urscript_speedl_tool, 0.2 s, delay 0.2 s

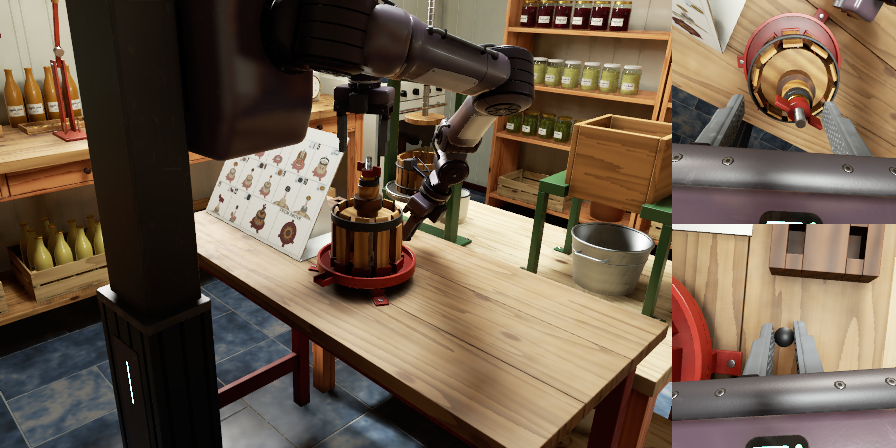R 173 523 1234, -37 88 29, 62 0 79, 18. L 56 285 1113, 0 100 1, 93 0 -36, 75. Base. Camera 564, 0 38 93, 100 -1 0

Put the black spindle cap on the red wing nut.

speedl(in_tool([0.137, -0.132, -0.232, 0.00, 0.00, 0.00]), a=5) # right
rq_move(255) # right
speedl(in_tool([0.185, -0.177, -0.098, -0.02, -0.01, -0.08]), a=5) # left
rq_move(82) # left
set_base([0.000, 0.000, 0.00])
